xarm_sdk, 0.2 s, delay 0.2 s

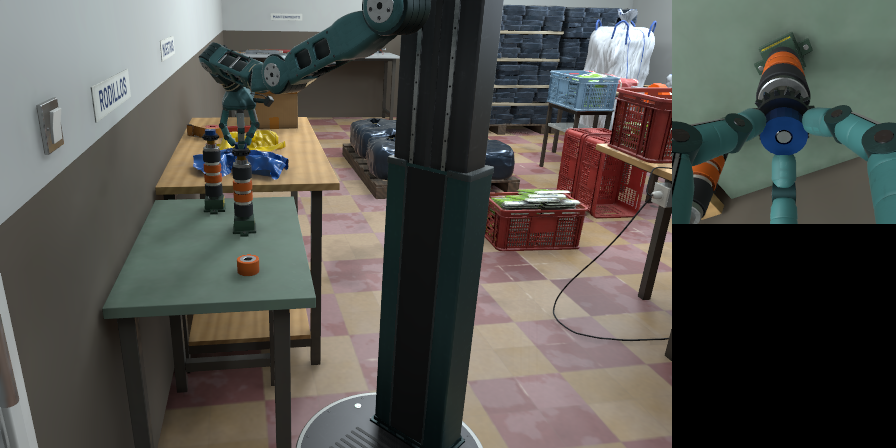R 42 -568 272, 1 0 -100, 100 -5 1, 30, tips 0 -24 153, 21 12 154, -20 11 153. Base. Camera 1015 725 636, -68 -64 -36, -69 72 2
arm.set_servo_cartesian([41.9, -567.7, 272.4, 179.6, 0.1, 86.9])
arm.set_gripper_position(174)
arm.move_thumb(0.0, -23.5, 153.2)
arm.move_index(20.8, 12.0, 153.6)
arm.move_middle(-19.7, 11.4, 152.9)
base.move(0.0, 0.0, 0.0)

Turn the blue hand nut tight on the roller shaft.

arm.set_servo_cartesian([42.2, -567.0, 283.5, 180.0, 0.1, 109.8])
arm.set_gripper_position(119)
arm.move_thumb(0.0, -18.5, 152.1)
arm.move_index(16.6, 9.9, 152.4)
arm.move_middle(-16.7, 9.4, 152.0)
